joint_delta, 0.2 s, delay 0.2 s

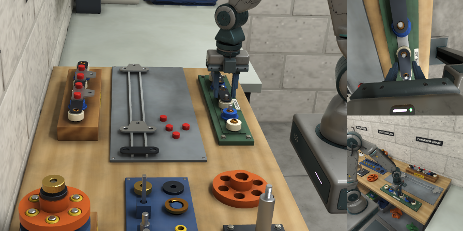R joints 17 15 -19 133 8 34 47, 350 -200 42, -1 0 -100, -100 0 1, 38. Torso joints 516. Base. Camera 643 1259 698, -9 -89 -44, -100 8 5

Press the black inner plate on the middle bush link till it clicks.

R494483495492488523511500 B500500500
